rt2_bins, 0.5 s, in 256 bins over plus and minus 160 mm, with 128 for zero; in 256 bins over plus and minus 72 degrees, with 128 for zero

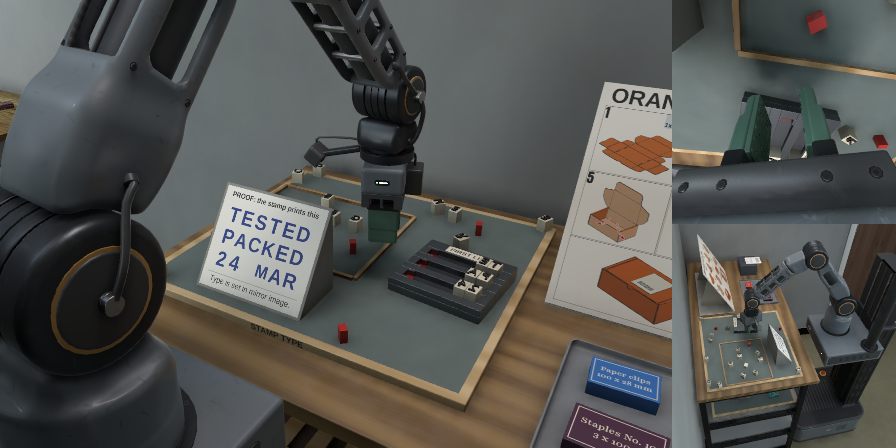R 505 -41 80, -1 -1 -100, 94 35 -1, 29. Base. Camera -141 -353 469, 75 45 -47, 52 -86 0

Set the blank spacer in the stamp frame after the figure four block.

0 152 230 129 128 128 179 176 128 128 128
